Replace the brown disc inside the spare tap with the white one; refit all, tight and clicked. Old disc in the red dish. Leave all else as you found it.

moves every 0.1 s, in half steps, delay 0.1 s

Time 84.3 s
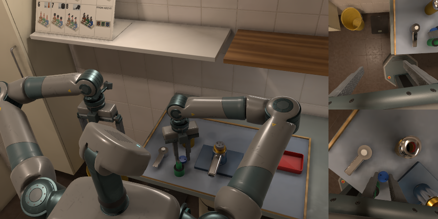C538 R498732461501600500598499521033e577656431 L428697458500600500596500471128e346646467

R500506498
hold
hold
R500500498500500500513
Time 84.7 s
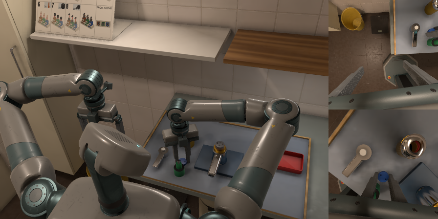C538 R498734461501600500598500521033e577657431 L428697458500600500596500471128e346646467

hold
hold
hold
R502494498500500500508
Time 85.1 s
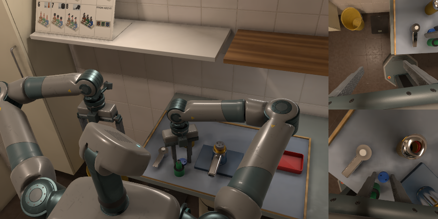C538 R498735461501600500598499521046e577658431 L428697458500600500596500471128e346646467

R502480498
R502458498
R510424498
R522398498
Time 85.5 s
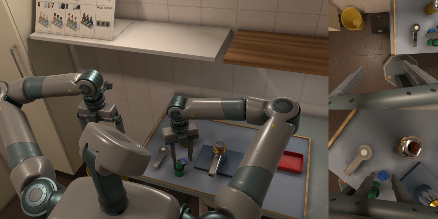C538 R498731461501600500598500521054e577656431 L428697458500600500596500471128e346646467

R544382496e530436458
R566382494e544442446
R590394494e558452434
R610412492e568472426
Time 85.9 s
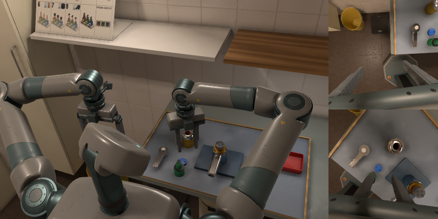C538 R506712460500600500598500521054e581646425 L428697458500600500596500471128e346646467

R624442492500500500500e574492422
R628470492e574510424
R612508492e564526438
R586536494
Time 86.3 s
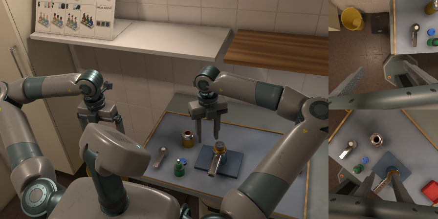C538 R526703460500600500598500521054e593643412 L428697458500600500596500471128e346646467

R552550496
R526544498
R508526498
hold
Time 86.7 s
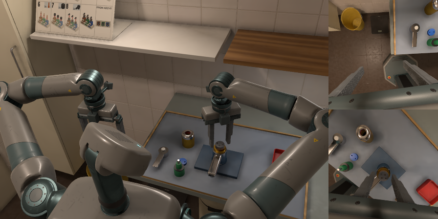C538 R535710459500600500598500521054e600649406 L428697458500600500596500471128e346646467

hold
hold
hold
R500500498500500500460
R500498498500500500460
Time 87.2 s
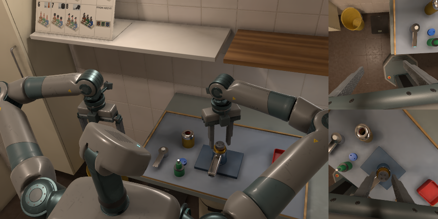C538 R535711459500600500598500521054e600650405 L428697458500600500596500471128e346646467

R500498498500500500460
R500498498500500500490
R500490498500500500490
R500474498500500500490
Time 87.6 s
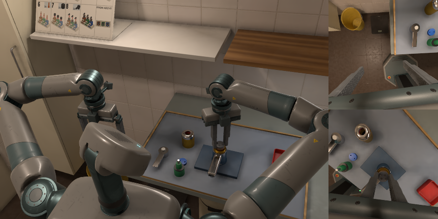C538 R535711459500600500598500521033e600650406 L428697458500600500596500471128e346646467

R494446500
R484420504e478456508
R460422514e462452526
R426454528e442464554
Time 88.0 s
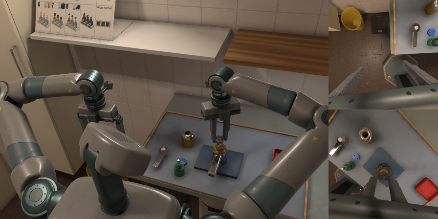C538 R534702460500600500598500521033e599646406 L428697458500600500596500471128e346646467

R402500538e430484574
R392542542
R398570540
R408588536
